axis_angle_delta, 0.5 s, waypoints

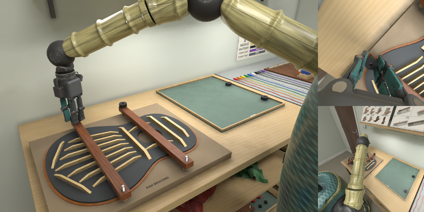R 849 262 81, 0 0 -100, -96 -27 0, 28. Base. Camera 63 554 501, 66 -60 -45, -68 -73 -2

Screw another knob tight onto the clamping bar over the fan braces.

position: 0.0 0.0 0.0; rotation: 0.00 -0.01 1.00 35.1; gripper: 3.8
base: 0.0 0.0 0.0
